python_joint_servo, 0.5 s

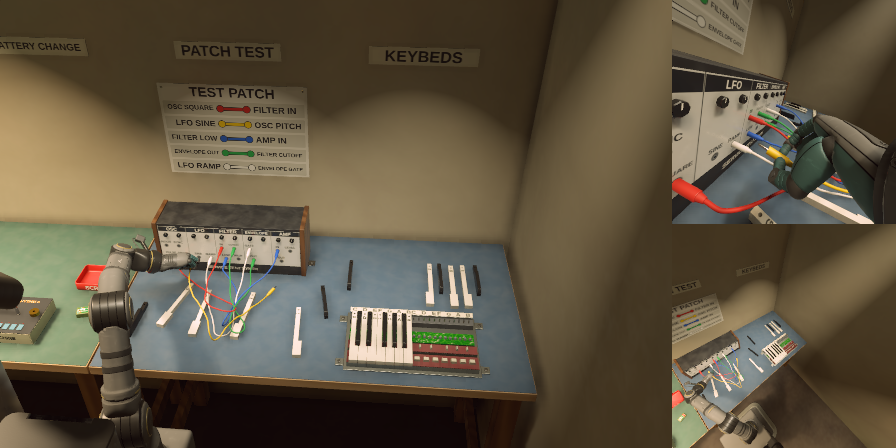R joints -14 23 6 88 -70 74 141, 582 -15 87, 53 -28 -80, -2 -95 32, 0, tips 15 29 90, 16 45 92, 5 38 51. Torso joints 377. Base. Camera -783 -554 1244, 81 7 -58, 9 -100 0
arm.servo_j([-0.238, 0.400, 0.100, 1.539, -1.214, 1.295, 2.458])
arm.gripper.move(0.000)
arm.move_thumb(0.015, 0.029, 0.090)
arm.move_index(0.016, 0.045, 0.092)
arm.move_middle(0.005, 0.038, 0.051)
torso.move(0.377)
base.move(0.000, 0.000, 0.000)

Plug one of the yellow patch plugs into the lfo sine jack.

arm.servo_j([-0.254, 0.594, 0.079, 1.388, -1.267, 1.273, 2.514])
arm.move_thumb(0.018, 0.050, 0.076)
arm.move_index(0.021, 0.026, 0.076)
arm.move_middle(0.006, 0.038, 0.052)
